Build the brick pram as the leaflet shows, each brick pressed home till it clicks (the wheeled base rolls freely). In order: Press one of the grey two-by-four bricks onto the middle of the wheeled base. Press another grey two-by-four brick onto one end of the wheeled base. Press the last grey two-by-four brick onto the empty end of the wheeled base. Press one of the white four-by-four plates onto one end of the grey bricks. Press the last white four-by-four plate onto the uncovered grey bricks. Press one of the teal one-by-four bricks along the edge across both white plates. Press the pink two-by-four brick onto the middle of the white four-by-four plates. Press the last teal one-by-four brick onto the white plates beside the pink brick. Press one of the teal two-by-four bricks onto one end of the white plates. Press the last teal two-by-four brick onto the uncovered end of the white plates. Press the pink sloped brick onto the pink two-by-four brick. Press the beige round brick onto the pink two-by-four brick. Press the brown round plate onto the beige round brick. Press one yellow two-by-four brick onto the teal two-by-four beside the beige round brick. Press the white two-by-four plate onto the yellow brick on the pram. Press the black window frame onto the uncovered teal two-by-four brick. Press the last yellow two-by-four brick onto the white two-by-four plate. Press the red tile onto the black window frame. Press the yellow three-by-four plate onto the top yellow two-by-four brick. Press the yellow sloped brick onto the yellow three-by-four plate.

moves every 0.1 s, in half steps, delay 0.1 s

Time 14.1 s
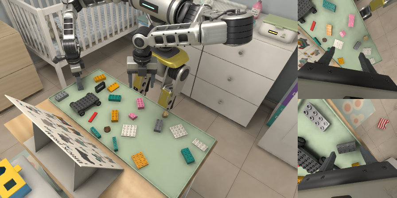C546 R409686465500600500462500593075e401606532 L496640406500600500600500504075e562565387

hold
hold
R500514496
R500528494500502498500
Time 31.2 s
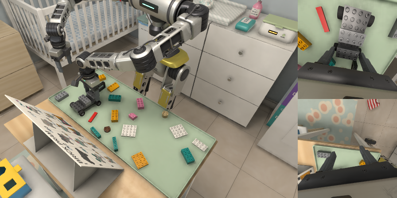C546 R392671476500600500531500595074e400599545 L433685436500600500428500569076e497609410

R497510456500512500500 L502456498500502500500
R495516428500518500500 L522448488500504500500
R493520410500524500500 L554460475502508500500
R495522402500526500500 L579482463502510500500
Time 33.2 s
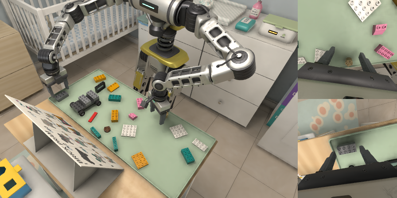C546 R391686442500600500563500578074e407610509 L517683400500600500454500589076e579595388

L593510457500510500500
L577516465500510500500
L552526475500508500500
L528522486
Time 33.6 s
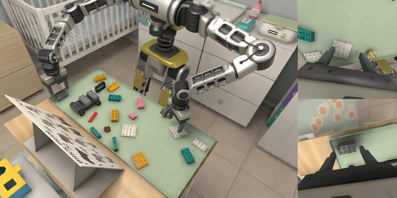C546 R391686442500600500563500578074e407610509 L537686392499600500460499592076e597592398

L512510494498502498500
hold
hold
R500504498500500500497
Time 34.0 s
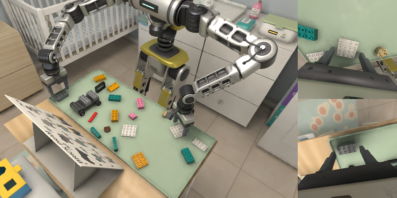C546 R391686442500600500563500578074e407610509 L541689390500600500462500593076e599592399

R500520496500500500497
R500536496
R500534498
R500522500
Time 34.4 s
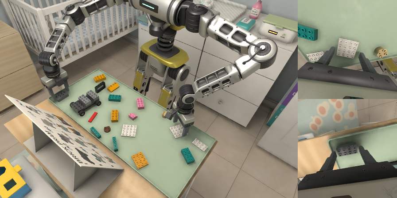C546 R391690441500600501563499578071e408612507 L541689390500600500462500593076e598592399

R500510500
hold
hold
R500500500498500500482
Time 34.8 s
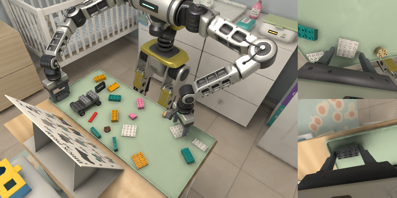C546 R391693441500600501563499578071e409613506 L540689390500600500462500593076e598592399

hold
hold
hold
R500498500
R500486498500492500500
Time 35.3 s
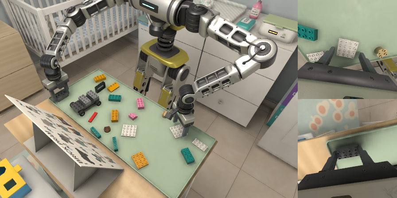C546 R391693441500600500563500578063e409613507 L540689390500600500462500593076e598592399

R500474498500484500500
R504468496500476500500
R510470492502468500500
R514474486502466500500
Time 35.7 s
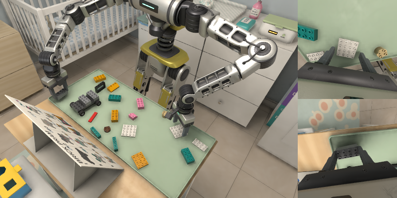C546 R391688441500600500550500586063e408611508 L540689390500600500462500593076e598592399

R520480482500466500500
R522486480500466500500
R522488478500466500500
R524488478500466500500
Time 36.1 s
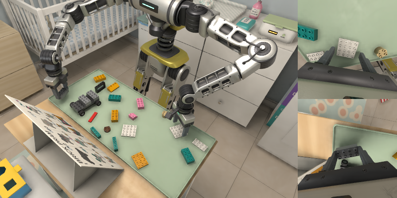C546 R396683437500600500526500597063e408609505 L540689390500600500462500593076e598592399

R524490478500466500500
R524492478500466500500
R524492478500466500500
R524490478500466500500
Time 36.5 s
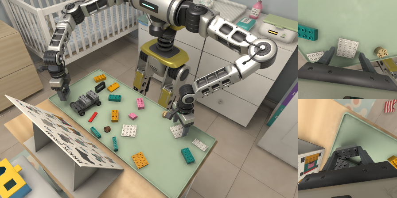C546 R401681432500600500499500600063e410608502 L540689390500600500462500593076e598592399

R524490478500466500500
R524490478500466500500
R524490478500466500500
R522490478500466498500
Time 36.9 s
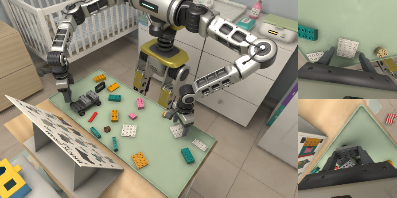C546 R407679427499600500473500596063e412607498 L540689390500600500462500593076e598592399

R524492478500466498500
R524492478500466500500
R524492478500466502500
R522494478500466500500
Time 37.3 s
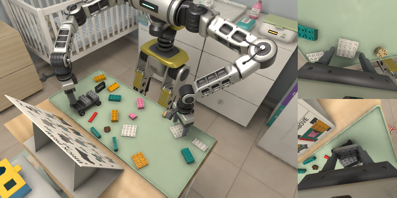C546 R412677423500600500448500586063e414606493 L540689390500600500462500593076e598592399

R520498478500466500500
R514506484500472500500
R508514494500480500500
R504518498
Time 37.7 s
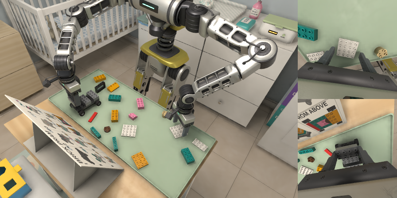C546 R416677419500600500430500571063e417606489 L540689390500600500462500593076e598592399

R500518500498498500500
R500514500
R500512500500500500500
R500508500
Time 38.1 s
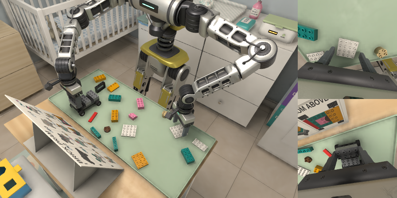C546 R417681419500600500428500569063e418608489 L540689390500600500462500593076e598592399

R500504500
hold
R500502500
hold
hold
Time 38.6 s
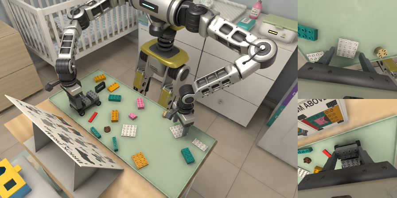C546 R417682419500600500428500569063e419608489 L540689390500600500462500593076e598592399

hold
R500502500
R500504500
R500506502
R500508502
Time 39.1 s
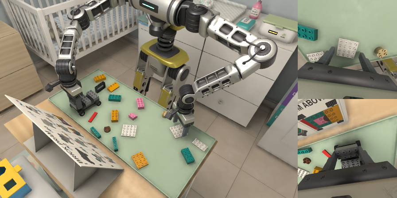C546 R417683419500600500428500569063e419609489 L540689390500600500462500593076e598592399

R500508500
R500508500
R502512500
R502520500
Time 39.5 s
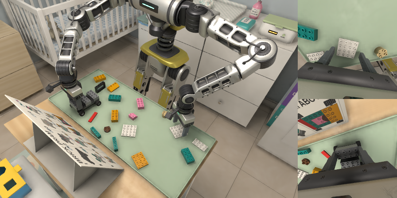C546 R417684419500600500428500569063e419609488 L540689390500600500462500593076e598592399

R502528500
R502534500
R504534502
R504538504
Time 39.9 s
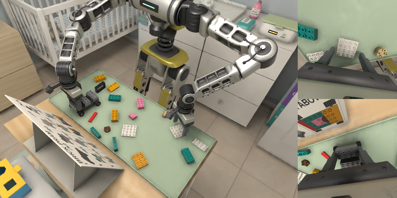C546 R416685418499600499428500569063e420610488 L541689391500600499462500593076e598592399

hold
R506536506
R506524506
R506514506
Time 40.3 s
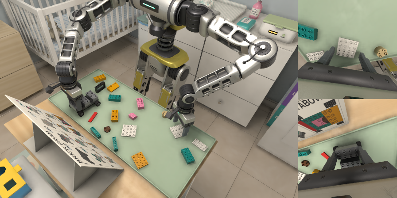C546 R416685418499600499428500569063e420610488 L541689391500600500462500593076e598592399

R506508504
R504502502
hold
hold
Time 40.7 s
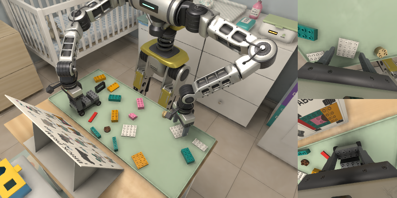C546 R417685419500600500428500569063e420610488 L541689390500600500462500593076e599592399

hold
hold
hold
hold
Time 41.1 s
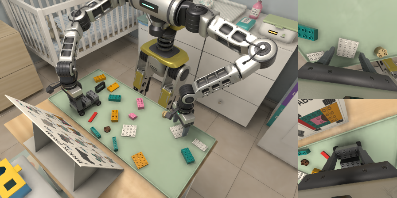C546 R417685419500600500428500569063e420610488 L540689390500600500462500593076e599592399

hold
hold
R500502500500500500513
hold
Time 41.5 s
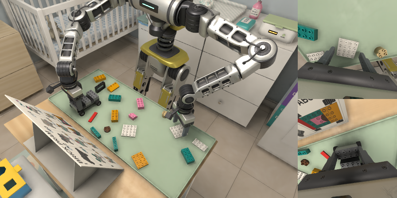C546 R417685419500600500428500569063e420610488 L540689390500600500462500593076e598592399

hold
R500500500
R500486500
R500462500500498500500
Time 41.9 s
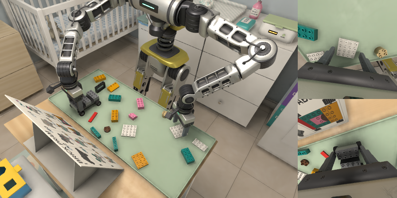C546 R417685419500600500428500569076e420610488 L540689390500600500462500593076e598592399

R500446514500494500500
R499448544500488500500
R499460572500482500500
R501480588500480500500
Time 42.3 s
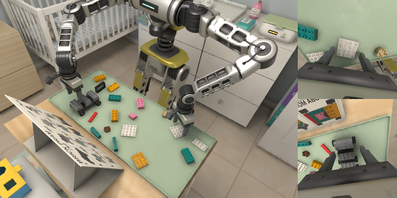C546 R417674425499600499423500564076e414605494 L540689390500600500462500593076e598592399

R503494594502482498500
R503498598502482498500
R501498598500480500500
R501496598500480500500
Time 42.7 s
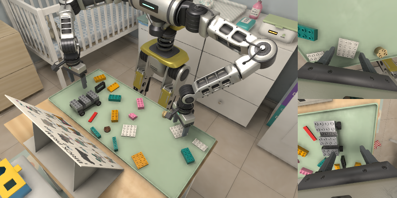C546 R416672446500600500415500552076e403602513 L540689390500600500462500593076e598592399

R501496598502482498500
R501498598502482500500
R503498596502480500500
R503498596502480498500
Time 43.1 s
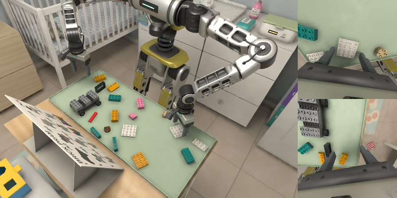C546 R416672468499600499408500539076e399599534 L540689390500600500462500593076e598592399

R501498588500484500500
R501498570500486500500
R501498546502490500500
R500500520
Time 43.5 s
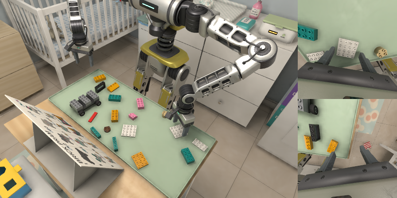C546 R416671486500600499404500528076e401597553 L540689390500600500462500593076e598592399

hold
hold
L498514498
L496528496
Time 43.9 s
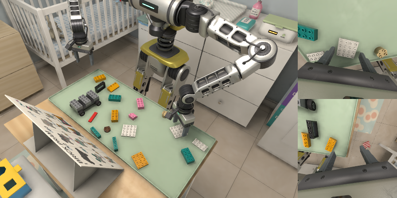C546 R416671487500600500404500527076e402597555 L540689390500600500462500593076e598592399

L498526496
L500516498
hold
hold
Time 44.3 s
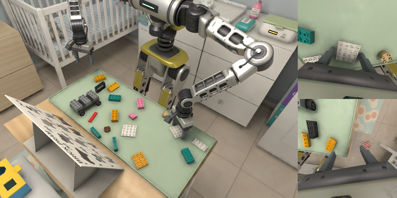C546 R416671487500600500404500527076e402597555 L540694390500600500462500593076e595593397

hold
L500500500500498500477
hold
hold
hold
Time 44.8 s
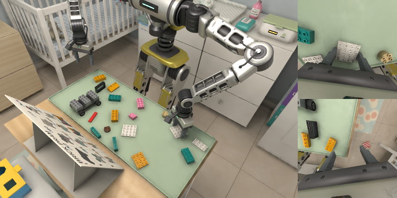C546 R416671487500600500404500527076e402597555 L540694390500600500461500592063e595594397

L496486502
L490460506500498500500
L468450514500494500500
L436462527500492500500
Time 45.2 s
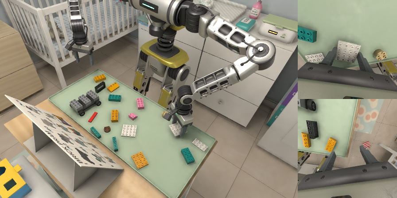C546 R416671487500600500404500527076e402597555 L538689391500600500460500592063e597593398

L413476537500492500500e433504457
L405482541500490500500
L407482541502490500500
L407484541502490500500
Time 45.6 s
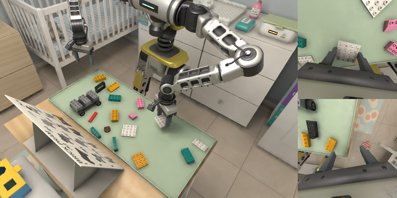C546 R416671487500600500404500527076e402597555 L519683398500600500454500589063e584594390

L407486539500490502500
L407486541500490502500
L407484541500490500500e394504488
L405484541500492500500e396500494
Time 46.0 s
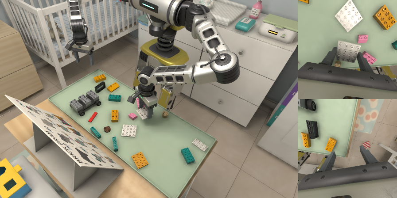C546 R416671487500600500404500527076e402597555 L498680407500600500447500585063e563596383

R500500500 L405484539500492500500e398504504
L407484541500490500500e402508513
L407484541500490502500e406504519
L407484541500490502500
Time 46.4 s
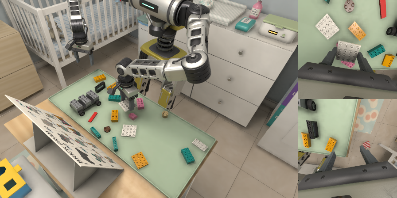C546 R416671487500600500404500527076e402597555 L477676415501600500441500581063e540597383

L407484539500490500500
L407484541500492500500
L407486541500492502500
L407486541500490502500
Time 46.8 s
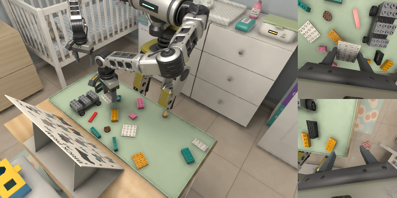C546 R416671487500600500404500527076e402597555 L456673423501600500436500577063e519598390

L407486539500490502500
L407486539500490502500
L423502533500492500500
L452526521500494500500
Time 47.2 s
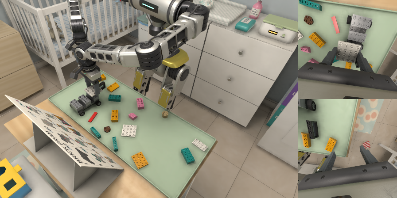C546 R416671487500600500404500527076e402597555 L435670432500600500430500571063e502599402

L476536508500496502500
L492530500
L500518500
L502514500
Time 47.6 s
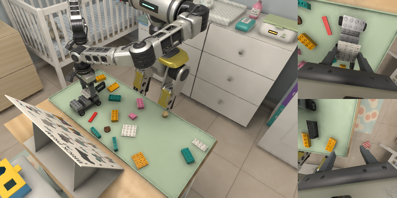C546 R416671487500600500404500527076e402597555 L430676433500600500428500570063e496603409

L500510498
L500506498
L500504500
hold
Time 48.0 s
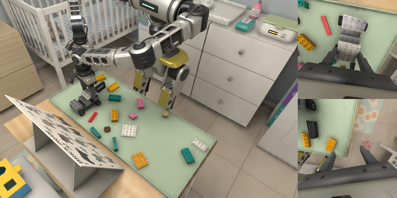C546 R416671487500600500404500527076e402597555 L430678433500600500428500570063e496604409

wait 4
L500502500
L500506500
L500506500
L500506500
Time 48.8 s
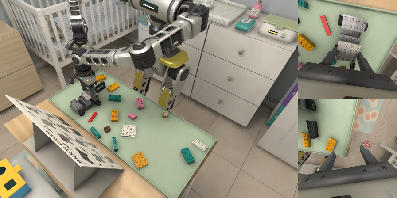C546 R416671487500600500404500527076e402597555 L430679433500600500428500570063e496605409

L500508500
L500508500
L500514500
L500522500
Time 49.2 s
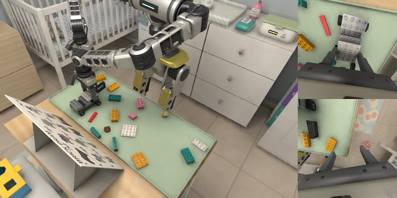C546 R416671487500600500404500527076e402597555 L430681433500600500428500570063e496606410

L502532502
L502542502
L504548502
L504542502
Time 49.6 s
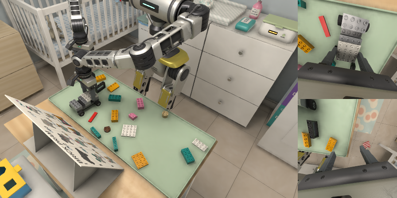C546 R416671487499600500404499527076e402597555 L430682433499600500428500570064e495607411

hold
hold
hold
L504522504
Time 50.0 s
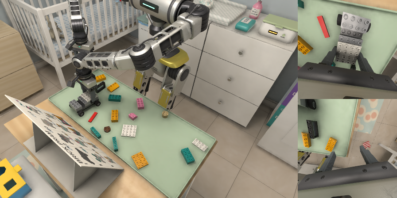C546 R416671487499600500404499527076e402597555 L430684433499600500428500570063e495607411

L504512504
L504506502
L504502502
hold
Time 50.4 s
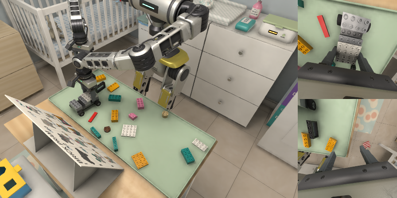C546 R416671487500600500404500527076e402597555 L430684433499600500428500570063e496607410

hold
L500502500
hold
hold
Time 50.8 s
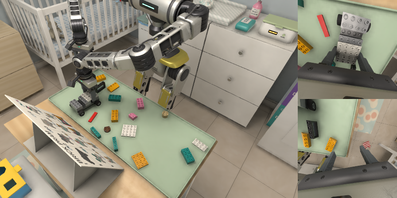C546 R416671487500600500404500527076e402597555 L430684433499600500428500570063e496607410

L502502500500498498510
hold
hold
L500492500
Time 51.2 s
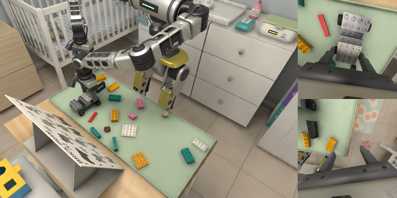C546 R416671487500600500404500527076e402597555 L431684433500600499428500569073e495607411

L500478500
L500472502
L500474502
L500482502
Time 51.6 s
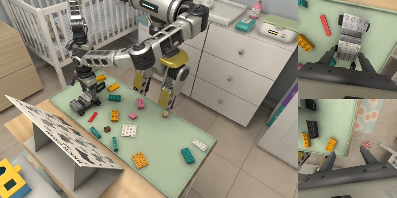C546 R416671487500600500404500527076e402597555 L431680433500600500428500569073e496605410

hold
hold
L500500500500502500465
hold
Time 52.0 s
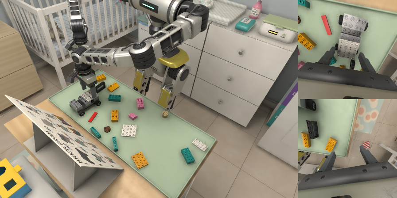C546 R416671487500600500404500527076e402597555 L431678434500600500428500569073e496604409

hold
hold
hold
L500506500
L500516500
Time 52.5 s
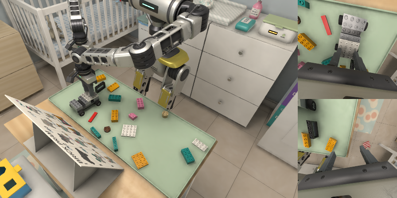C546 R416671487500600500404500527076e402597555 L431678434500600500428500570038e496604409

L502526500
L500530500
L502540502
L504548502
